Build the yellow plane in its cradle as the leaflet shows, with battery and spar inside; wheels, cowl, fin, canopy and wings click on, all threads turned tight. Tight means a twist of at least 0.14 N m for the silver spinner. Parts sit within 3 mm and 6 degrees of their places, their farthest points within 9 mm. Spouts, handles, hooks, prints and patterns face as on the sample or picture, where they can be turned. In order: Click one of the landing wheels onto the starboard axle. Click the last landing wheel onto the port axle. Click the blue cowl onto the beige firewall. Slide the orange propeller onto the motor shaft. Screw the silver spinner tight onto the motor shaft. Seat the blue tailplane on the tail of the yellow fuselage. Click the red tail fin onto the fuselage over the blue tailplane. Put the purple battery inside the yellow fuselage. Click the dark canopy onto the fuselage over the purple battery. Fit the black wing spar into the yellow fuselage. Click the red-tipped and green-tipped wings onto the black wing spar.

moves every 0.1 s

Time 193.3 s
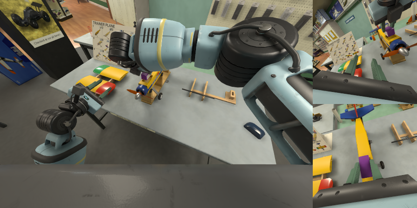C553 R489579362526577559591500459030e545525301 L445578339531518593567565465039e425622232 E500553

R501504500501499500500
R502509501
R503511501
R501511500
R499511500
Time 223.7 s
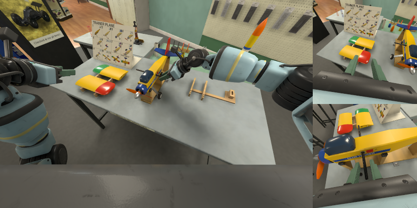C553 R508594369434570529540500592029e596545297 L415559339505555583597518482039e405601266 E500553

hold
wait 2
R503497499
R507493497
R507488496501500501540
R501485496501500503540
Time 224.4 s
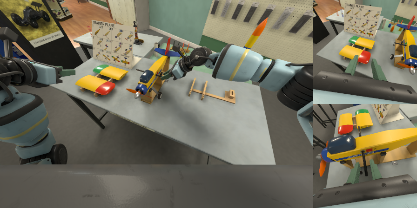C553 R510592368434569529540500592029e599544296 L415559339505555583597518482039e405601266 E500553

R490481497502500506540
R478475498503500509540
R469468497503500512528
R466461497503500514500
R466456497504500515500
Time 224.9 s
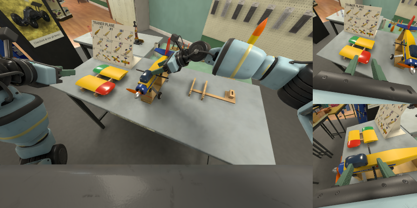C553 R500578367424557532540502592069e598543297 L415559339505555583597518482039e405601266 E500553

R467453497504501515500
R470452496503501515500
R472451496503501515500e492490503
R474450496502502515500
R477449496502502515500
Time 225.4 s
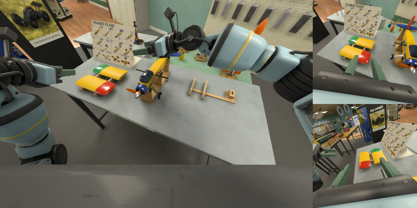C553 R481549365412529537541509591085e593538299 L415559339505555583597518482039e405601266 E500553

R478448495502503516500
R480448496501503516500
R481446495501503516500
R482446495500504517500
R484446495499505517500
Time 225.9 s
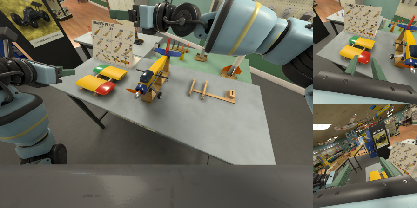C553 R470520362410500543542521589085e586522299 L415559339505555583597518482039e405601266 E500553

R488448496499505517500
R492451498499506517500
R495457500498507517500
R497461500497507516500
R499470499497506513500
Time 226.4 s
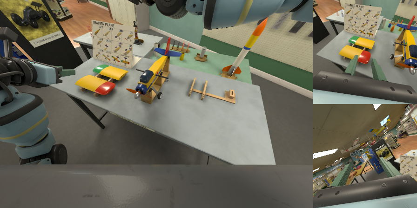C553 R466494361420474554543537582085e577501293 L415559339505555583597518482039e405601266 E500553

R501478499498505511500
R502486500498504508500
R501493501499502504500
hold
R500500500500500501500
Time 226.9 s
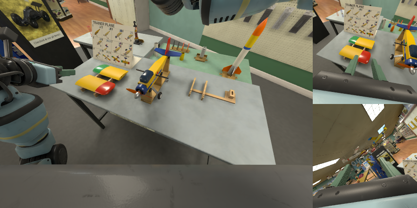C553 R467487361427466559543545579085e575498292 L415559339505555583597518482039e405601266 E500553

R500500500
hold
R500498500500500501500
R501495500499502503500
R502491500498503506500
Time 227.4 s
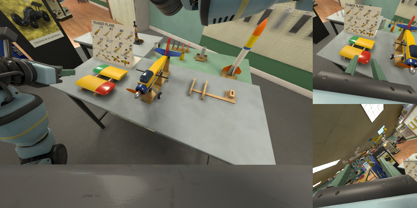C553 R467486361428465560542546578085e574498292 L415559339505555583597518482039e405601266 E500553

R503489500497504509500
R506489501495506512500e492493497
R508491502494508514500
R510496502493509514500
R512502503493509514500
